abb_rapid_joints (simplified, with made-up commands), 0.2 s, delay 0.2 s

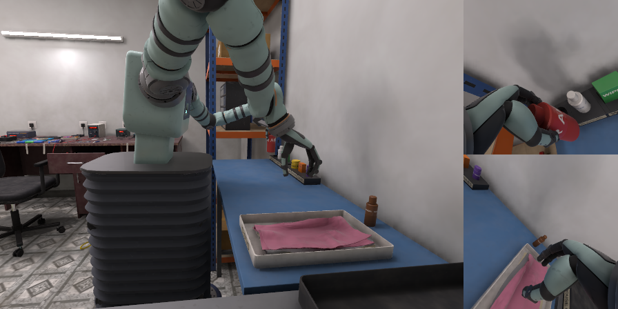R joints 110 94 -126 141 52 -57 106, 402 -288 151, 0 0 -100, 100 1 0, 49, tips 12 9 104, 18 70 105, 4 70 105. L joints 24 59 3 93 69 -94 59, 528 501 144, 0 0 -100, -91 -41 0, 41, tips 13 -10 104, 18 -64 105, 4 -63 105. Torso joints 240. Base. Camera 187 -861 308, 8 98 -19, 100 -8 1
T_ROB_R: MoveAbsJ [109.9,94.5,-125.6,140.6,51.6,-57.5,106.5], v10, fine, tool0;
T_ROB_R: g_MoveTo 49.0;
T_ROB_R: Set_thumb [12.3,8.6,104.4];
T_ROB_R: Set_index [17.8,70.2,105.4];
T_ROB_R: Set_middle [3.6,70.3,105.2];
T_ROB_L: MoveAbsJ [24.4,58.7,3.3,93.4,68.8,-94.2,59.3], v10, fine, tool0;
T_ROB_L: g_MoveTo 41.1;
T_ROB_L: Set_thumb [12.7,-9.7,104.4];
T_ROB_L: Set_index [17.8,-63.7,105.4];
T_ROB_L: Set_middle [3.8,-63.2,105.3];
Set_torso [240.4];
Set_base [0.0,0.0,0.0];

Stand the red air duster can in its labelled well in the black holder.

T_ROB_R: MoveAbsJ [109.9,94.6,-125.6,140.6,51.6,-57.5,106.5], v10, fine, tool0;
T_ROB_R: g_MoveTo 49.1;
T_ROB_R: Set_thumb [12.4,9.1,104.4];
T_ROB_R: Set_index [17.7,70.4,105.4];
T_ROB_R: Set_middle [3.6,70.5,105.2];
T_ROB_L: MoveAbsJ [29.0,58.0,1.8,85.0,66.6,-90.8,54.3], v200, fine, tool0;
T_ROB_L: g_MoveTo 26.3;
T_ROB_L: Set_thumb [13.5,-30.7,100.6];
T_ROB_L: Set_index [17.7,-50.8,103.0];
T_ROB_L: Set_middle [3.7,-56.4,104.1];
Set_base [0.0,0.1,0.0];
